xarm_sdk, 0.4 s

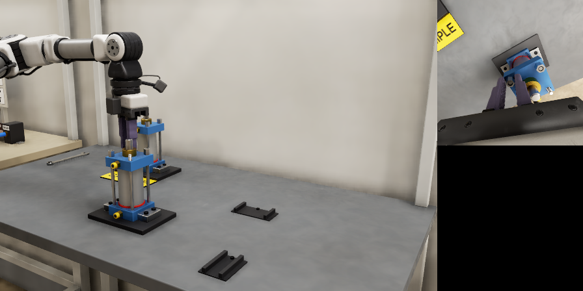R 572 -174 169, 0 0 -100, -27 -96 0, 18. Base. Camera -179 -897 430, 82 52 -25, 53 -85 0
arm.set_servo_cartesian([572.5, -174.3, 169.3, 179.9, 0.0, -15.4])
arm.set_gripper_position(141)
base.move(0.0, 0.0, 0.0)

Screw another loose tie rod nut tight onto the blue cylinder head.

arm.set_servo_cartesian([572.5, -174.5, 169.8, 180.0, -0.1, 40.8])
base.move(0.0, -0.1, 0.0)
